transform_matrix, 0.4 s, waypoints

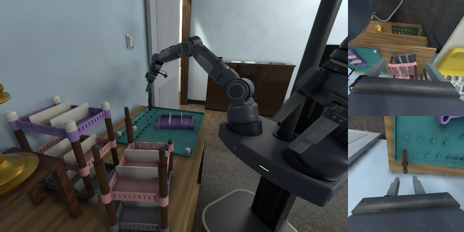R 295 -808 930, 31 -20 -93, 55 84 0, 36. L 336 155 1104, 29 -29 -91, 71 70 0, 110. Base. Camera 683 299 1273, -43 -79 -43, -88 48 0
right matrix: -0.779 0.546 0.309 0.295 0.508 0.838 -0.200 -0.808 -0.368 0.001 -0.930 0.930; gripper: 0.036
left matrix: -0.641 0.712 0.287 0.336 0.649 0.703 -0.292 0.155 -0.410 -0.002 -0.912 1.104; gripper: 0.110
base: 0.000 0.000 0.000

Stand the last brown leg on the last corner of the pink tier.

right matrix: -0.769 0.555 0.317 0.294 0.516 0.832 -0.204 -0.807 -0.377 0.007 -0.926 0.879
left matrix: -0.642 0.711 0.287 0.336 0.648 0.703 -0.293 0.156 -0.410 -0.002 -0.912 1.104
